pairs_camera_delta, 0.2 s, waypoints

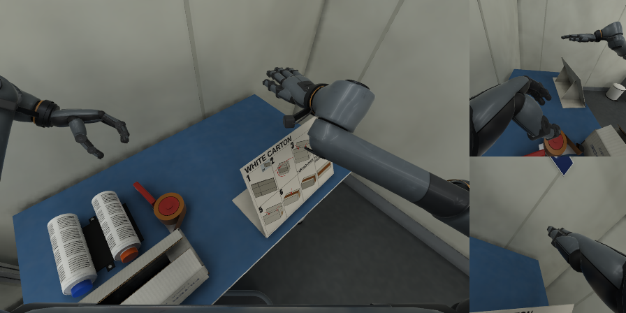R 131 -136 555, -10 25 96, -23 -95 22, 28, tips 58 103 74, 33 142 96, 6 153 102, -22 144 97. L -325 -30 529, 53 80 28, -64 60 -48, 54, tips 17 -11 124, 27 -82 125, 6 -82 125, -16 -82 121. Base. Head 0 52. Camera 1518, 0 -62 -78

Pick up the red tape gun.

R: position x=+0 y=+0 z=+1 grip=-1 index index_x=+0 index_y=+0 index_z=+0 middle middle_x=+0 middle_y=+0 middle_z=+0 ring ring_x=+0 ring_y=+0 ring_z=+0 | L: position x=+1 y=+21 z=+28 grip=+1 thumb thumb_x=+0 thumb_y=+1 thumb_z=+0 index index_x=+0 index_y=+0 index_z=+0 middle middle_x=+0 middle_y=+0 middle_z=+0 ring ring_x=+0 ring_y=+0 ring_z=+0 | head pan=+0.0 tilt=+0.1
